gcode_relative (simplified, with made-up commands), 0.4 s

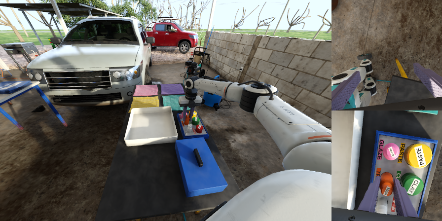R 573 -440 72, 0 0 -100, -38 -92 0, 31. L 320 320 338, 0 0 -100, 100 0 0, 128. Base. Head -29 37. Camera 146 -42 571, 70 -38 -61, -48 -88 0

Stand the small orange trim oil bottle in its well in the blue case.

T1 G91 G1 X0.2 Y0.0 Z-10.0 A0.0 B0.0 C0.0 S25.6
